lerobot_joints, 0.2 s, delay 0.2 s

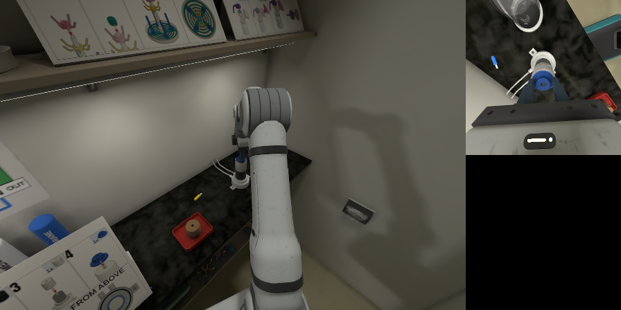R joints 19 36 85 0 59 -93, 631 -196 172, 0 1 -100, -96 28 0, 36. Torso joints 541. Base. Camera 3 116 726, 73 -31 -61, -39 -92 0
{"j1.pos": 19.1, "j2.pos": 36.2, "j3.pos": 84.5, "j4.pos": 0.4, "j5.pos": 59.3, "j6.pos": -93.0, "grip.pos": 33, "t1.pos": 541.4, "forward.pos": 0.0, "left.pos": 0.0, "turn_left.pos": 0.0}

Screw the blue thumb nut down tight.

{"j1.pos": 19.1, "j2.pos": 36.0, "j3.pos": 84.9, "j4.pos": 0.3, "j5.pos": 58.8, "j6.pos": -94.1, "grip.pos": 14, "t1.pos": 541.4, "forward.pos": 0.1, "left.pos": 0.0, "turn_left.pos": 0.0}
